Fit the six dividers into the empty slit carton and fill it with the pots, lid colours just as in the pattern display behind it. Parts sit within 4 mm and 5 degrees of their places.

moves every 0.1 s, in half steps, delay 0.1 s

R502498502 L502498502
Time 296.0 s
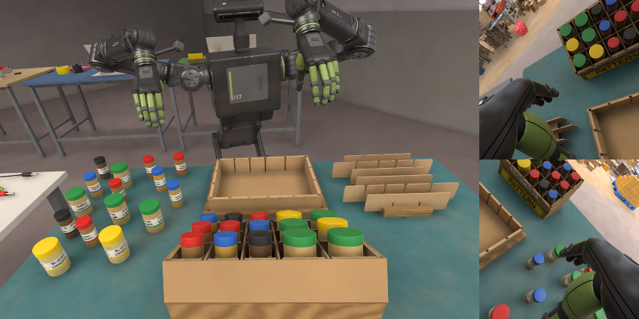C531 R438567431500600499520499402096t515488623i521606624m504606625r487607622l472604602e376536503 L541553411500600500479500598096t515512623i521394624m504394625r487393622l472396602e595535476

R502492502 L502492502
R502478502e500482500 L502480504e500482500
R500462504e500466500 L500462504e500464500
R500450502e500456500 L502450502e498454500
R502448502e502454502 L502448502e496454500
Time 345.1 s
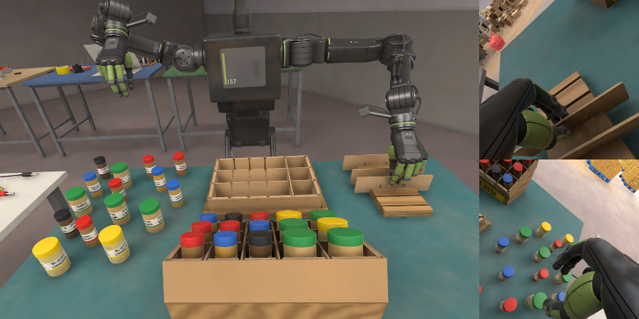C531 R416549439500600499495499400044t515517624i523576626m506577625r490540566l478539560e373518525 L604616400500600500506500600000t515462626i524447627m507447626r490460566l479461560e633546492

Lt501493497i499504498m500502498r500500499l500499499
Lt501488495i498504497m499503497r500500497l501500497
L500482500i499502498
L498448500i499503498r500500497l501500497
L490422502500504500500t502490497i499505498r500500497l501500497
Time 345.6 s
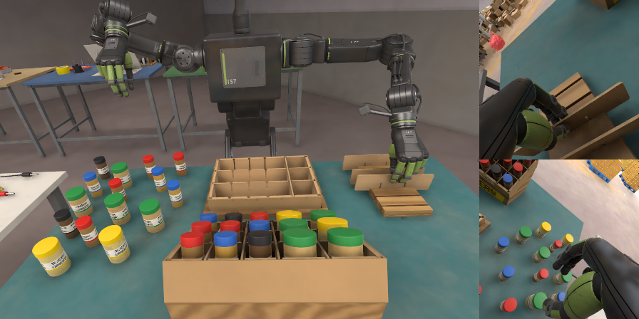C531 R416549439500600499495499400044t515517624i523576626m506577625r490540566l478539560e373518525 L603609400500600500506500600000t515460624i524446626m506446625r490460562l479461556e633546493

L478414504500510500500t502491497m500504498
L452430509500524500500r500500497l500500498
L418460511498540500500e494486486
L392484514498554500500t501491497r500499497l500500498e490482470
L378494516500562500500e487486458
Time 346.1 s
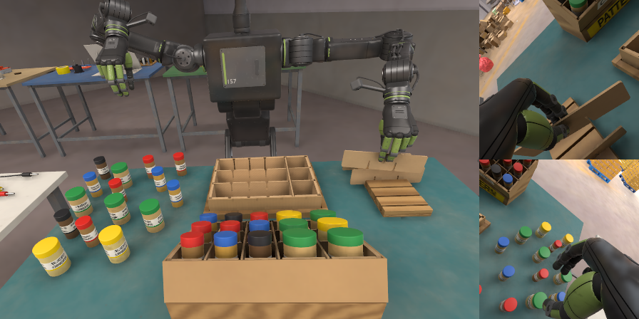C531 R416549440500600499495499400044t515517624i523576626m506577625r490540566l478539560e373518525 L587597402500600499533501594000t515460624i524446626m506446625r490460559l479461554e633542491

L372498518500564500500
L372500518498564502500r500499498l500499499
L372498518498564502500
L372498516500564502500e459490421
L372498516500564504500r499498499l500499499e451492417
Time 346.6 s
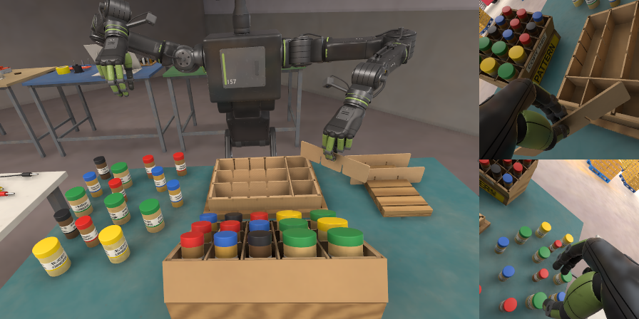C531 R416549439500600499495499400044t515517624i523576626m506577625r490540566l478539560e373518525 L549597407499600499584501554000t515460624i524446626m506446625r490458556l479460552e625540474

L372498518500564504500e441496415
L374500518500564502500e433506415
L378502518500562502500e421510415
L396506516498552504500e427512431
L424514511498538502500
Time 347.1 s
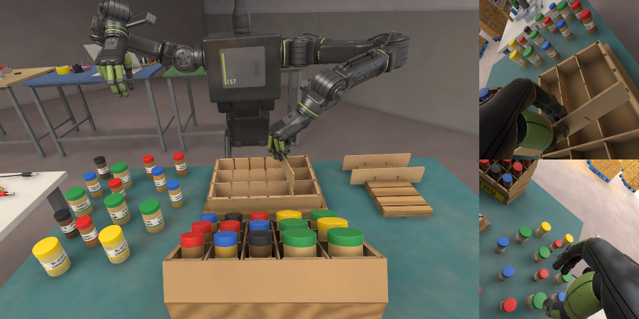C531 R416549439500600499495499400044t515517624i523576626m506577625r490540566l478539560e373518525 L519598411498600500600502506000t515460624i524446626m506446625r490457556l478459551e606541452

L456512509500524502500
L482506506
hold
hold
hold
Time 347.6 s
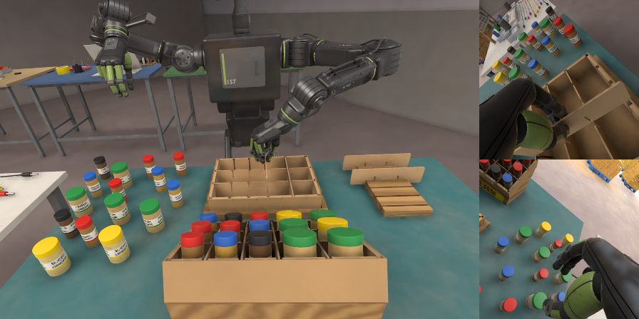C531 R416549439500600499495499400044t515517624i523576626m506577625r490540566l478539560e373518525 L513600412497600501600503496000t515460624i524446626m506446625r490457556l478459551e601543448

hold
hold
L504500500
hold
L504498502
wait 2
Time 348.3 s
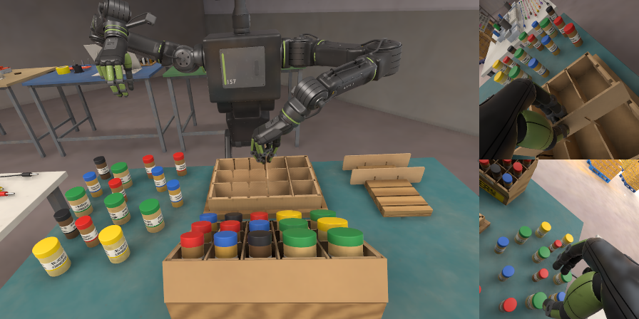C531 R416549439500600499495499400044t515517624i523576626m506577625r490540566l478539560e373518525 L514600412497600501600503496000t515460624i524446626m506446625r490457556l478459551e601543448

L502498502492500504500
L502500502486500508500
L504504504490500506500
L504508504494500502500
L502512504
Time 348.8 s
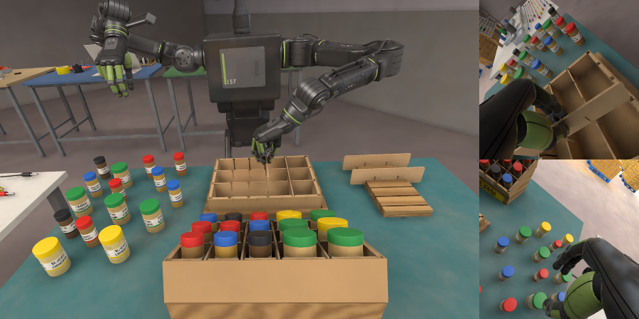C531 R416549439500600499495499400044t515517624i523576626m506577625r490540566l478539560e373518525 L514601412493600493600507495000t515460624i524446626m506446625r490457556l478459551e604544450

L500512504
L500508506
L502504506
L502504502502500500500
L502506500506500500500
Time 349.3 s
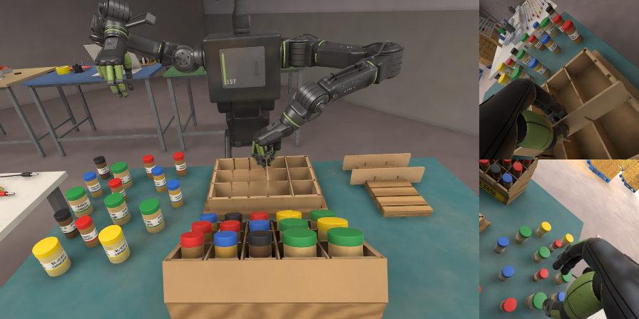C531 R416549439500600499495499400044t515517624i523576626m506577625r490540566l478539560e373518525 L514604412493600494600506495000t515460624i524446626m506446625r490457556l478459551e604546450

L502508498506500500500
L502508498506500500500
L502504498
hold
Lt501492497m499505497l500499500
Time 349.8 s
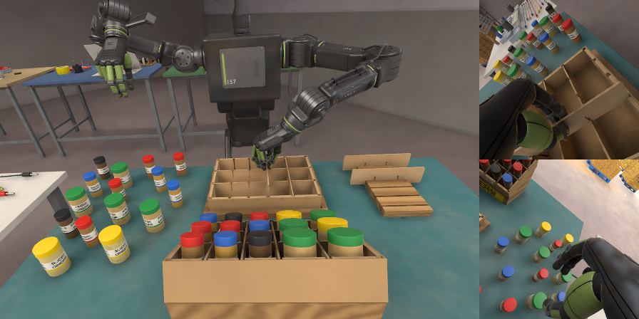C531 R416549439500600499495499400044t515517624i523576626m506577625r490540566l478539560e373518525 L514606412493600498600506496000t515460624i524446626m506446625r490457556l478459551e603547449

hold
L502500502t501489496m499506497
L500504502500500498500t502482493i498509496m500508496r500500501
L500508502500500496500t503479491i498510495m500510495
L500518502
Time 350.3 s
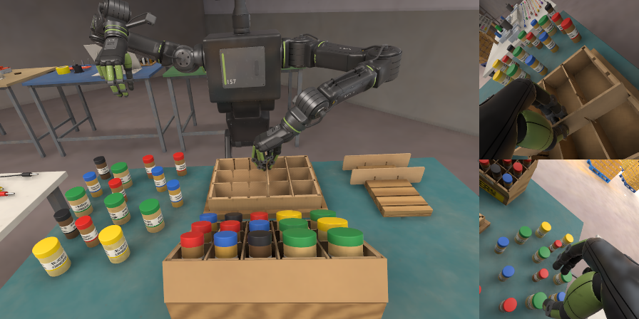C531 R416549439500600499495499400044t515517624i523576626m506577625r490540566l478539560e373518525 L514607412495600498600505496000t515460624i524447625m507447624r490457556l478458551e602547449

L500530502r500500499
L502536502t502480492i497510496e494510496
L502534502
L502526502
L502518502
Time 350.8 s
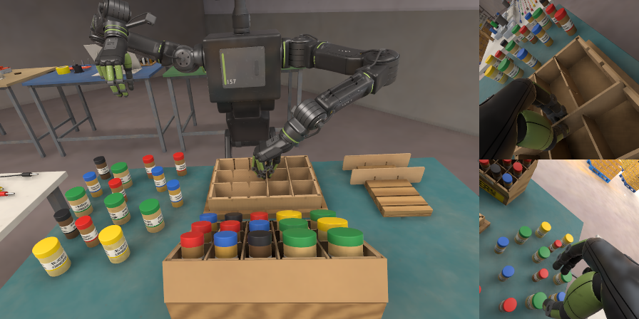C531 R416549439500600499495499400044t515517624i523576626m506577625r490540566l478539560e373518525 L514615412495600498600505496000t515459624i523447625m507447624r490457556l478458551e601550448

L502508502
hold
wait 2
Lt501490496i499505498m499505497
Lt500501500i500501500m500501500
Lt500502500i500498500m500498500
